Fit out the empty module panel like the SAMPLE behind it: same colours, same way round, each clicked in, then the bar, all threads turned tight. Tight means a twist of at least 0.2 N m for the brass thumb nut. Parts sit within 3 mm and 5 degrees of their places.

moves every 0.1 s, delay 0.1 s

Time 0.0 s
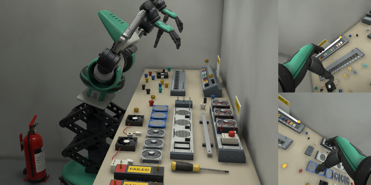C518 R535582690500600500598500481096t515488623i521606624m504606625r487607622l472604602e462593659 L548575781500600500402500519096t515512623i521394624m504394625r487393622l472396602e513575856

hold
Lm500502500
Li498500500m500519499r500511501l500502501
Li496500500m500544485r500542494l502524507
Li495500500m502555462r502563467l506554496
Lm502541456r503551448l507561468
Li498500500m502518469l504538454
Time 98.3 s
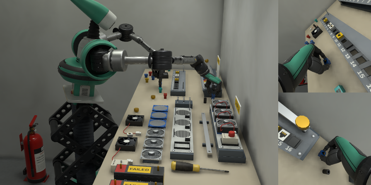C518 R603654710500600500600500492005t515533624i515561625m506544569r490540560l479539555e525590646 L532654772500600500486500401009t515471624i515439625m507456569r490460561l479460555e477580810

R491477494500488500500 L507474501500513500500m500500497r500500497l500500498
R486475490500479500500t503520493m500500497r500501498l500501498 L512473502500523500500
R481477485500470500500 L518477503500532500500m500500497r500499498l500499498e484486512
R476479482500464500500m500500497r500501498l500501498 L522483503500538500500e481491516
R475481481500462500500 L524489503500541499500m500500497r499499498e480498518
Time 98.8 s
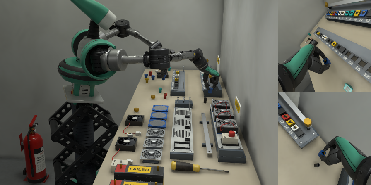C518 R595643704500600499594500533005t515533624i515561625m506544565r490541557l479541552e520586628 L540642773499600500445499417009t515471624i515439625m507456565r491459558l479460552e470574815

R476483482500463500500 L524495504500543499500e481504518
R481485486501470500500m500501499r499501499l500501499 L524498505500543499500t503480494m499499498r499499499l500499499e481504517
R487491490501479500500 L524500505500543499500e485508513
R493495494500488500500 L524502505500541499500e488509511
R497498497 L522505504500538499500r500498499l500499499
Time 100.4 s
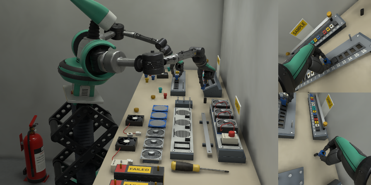C518 R586636698500600500568500573005t515533624i515561625m507545563r490542556l478542551e513587617 L559645776499600500401499513009t516471624i515439625m506455563r490457556l478458551e463581823

L500508500501500501500
L500507500
L500506500
L500505500
L500503500
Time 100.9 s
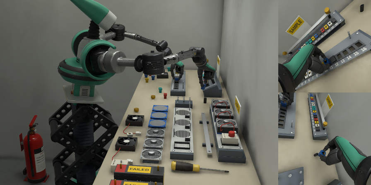C518 R586636698500600500568500573005t515533624i515561625m507545563r490542556l478542551e513587617 L559649776498600501401498513009t516471624i515439625m506455563r490457556l478458551e464583822

hold
hold
L499504500t503470488i505527488l500500501
L499507500t504464484i507533484e501499499
L499511500t504463483i507534483
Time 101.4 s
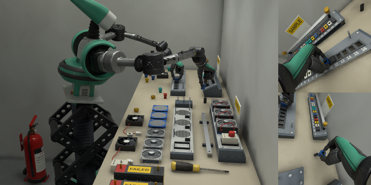C518 R586636698500600500568500573005t515533624i515561625m507545563r490542556l478542551e513587617 L559650776498600501401498513009t516471624i516439625m506455563r490457556l478458551e464583822

L499514500i507535482l501500500
L499519501
L500523501
L499521500
hold
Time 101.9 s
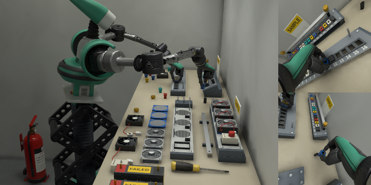C518 R585636698500600500568500573005t515533624i515561625m507545563r490542556l478542551e513587617 L559653776500600501401500513009t515472624i516441625m506455562r490457556l478458551e464584822

hold
hold
hold
R498501503500502500500 L498511500t503471489i505526488
R493501505500504500500 L498501500t501490498i502509497
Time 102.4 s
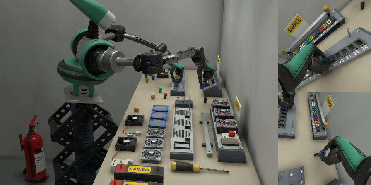C518 R584636698500600500569500573005t515533624i515561625m507545563r490542556l478542551e513587616 L559653776500600501401500513009t515471624i516440625m506455562r490457556l478458551e464584822

R488501506500505500500 L499496500t500501500i500501500
R485499506500506500500 L498491500t500502500i500499500
R484499505500506500500 L494483498500498500500t500502500e496490501
R486499505500504500500 L489475496500496499500t500502500i500499499e492487503
R491499503500502500500 L479472492500492499500t500505500i500495500m500500502r500501501l500501501e486485506
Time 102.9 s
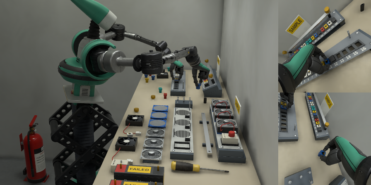C518 R578636701500600500575500566005t515533624i515561625m507545563r490542556l478542551e512586614 L556647775498600501401498511013t515474624i516438625m506455562r490457556l478458551e462581823

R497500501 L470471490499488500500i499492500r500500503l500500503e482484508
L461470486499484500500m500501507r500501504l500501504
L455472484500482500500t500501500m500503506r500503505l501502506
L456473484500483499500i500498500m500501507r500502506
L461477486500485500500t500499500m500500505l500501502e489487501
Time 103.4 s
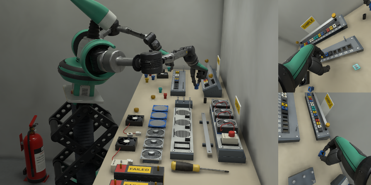C518 R577636701500600500576500565005t515533624i515561625m507545563r490542556l478542551e512586614 L537632769500600500401500484020t515478624i515430625m506457570r490460562l478460557e453574827

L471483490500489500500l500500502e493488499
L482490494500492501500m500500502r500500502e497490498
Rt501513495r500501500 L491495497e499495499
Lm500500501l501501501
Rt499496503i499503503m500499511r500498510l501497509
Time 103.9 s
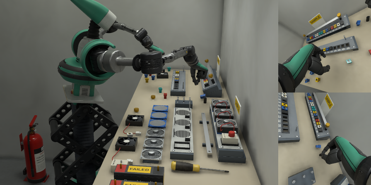C518 R577636701500600500576500565000t516542622i517552623m507545563r490542556l478542551e512586614 L528627766500600500404500472019t515477624i515429625m506457574r490460566l478461559e451570827

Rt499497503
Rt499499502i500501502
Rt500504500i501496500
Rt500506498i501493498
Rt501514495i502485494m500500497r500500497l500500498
